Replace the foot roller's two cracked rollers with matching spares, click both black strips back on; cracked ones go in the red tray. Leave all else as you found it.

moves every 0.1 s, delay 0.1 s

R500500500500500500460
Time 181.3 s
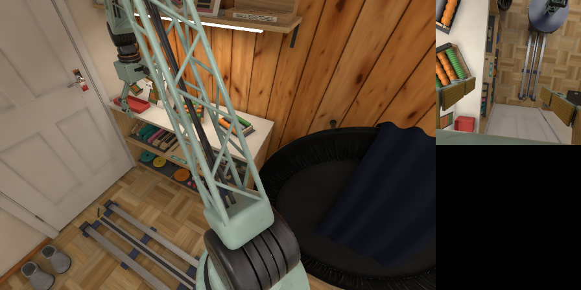C544 R409635457500600500450500413176e460483375 E440544

R500500499500500500460
R500500497500500500460
R499499489500498500460
R498499480500497500460
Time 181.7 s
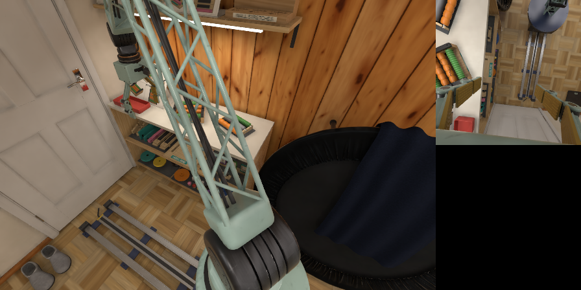C544 R409635456500600500450500413144e460482375 E440544

R496498467500496500460
R495498456500494500460
R494497448500492500460
R495496445499492500460
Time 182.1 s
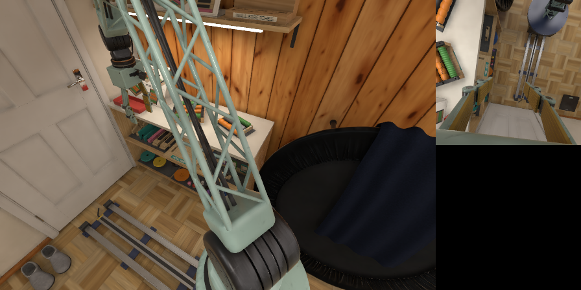C544 R407634439500600501458501409079e460475364 E440544

R494497444499492500460
R494497443498492499500
R494497443498492499500
R494497444498492500500
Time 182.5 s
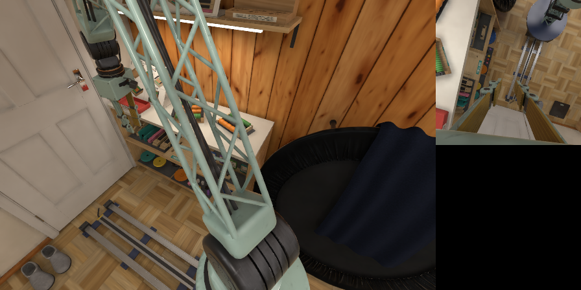C544 R405633415500600502469502405040e460467349 E440544

R494497444498492500500
R494497444498492500500
R494498444497492499500
R494497443497492499500
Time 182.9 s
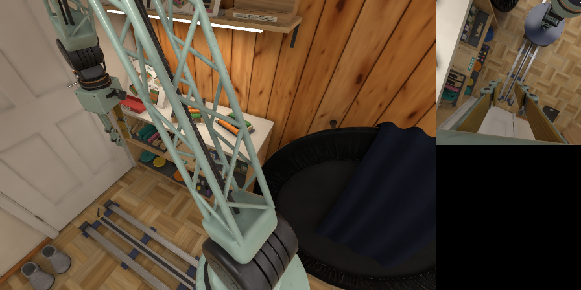C544 R402632391500600502480502402040e460460335 E440544

R494497444497492500500
R494497443497492500500
R494497445498493500500
R494498446498493500500
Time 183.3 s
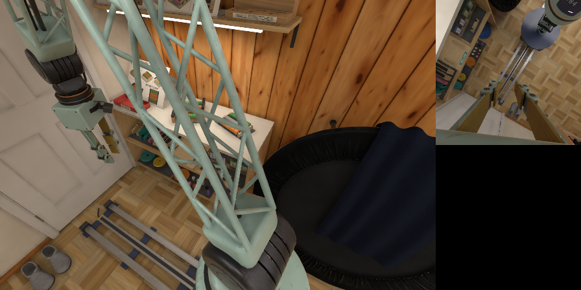C544 R400631368500600502492502400040e461456322 E440544

R495498453497493500500
R496499464497494500500
R497499477
R499499487497499500500
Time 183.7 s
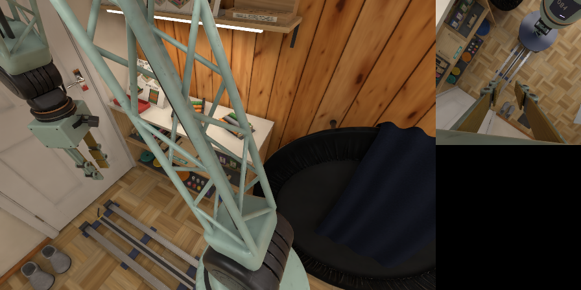C544 R398631353500600502499502400040e462454315 E440544

R499500496
hold
hold
R500500500
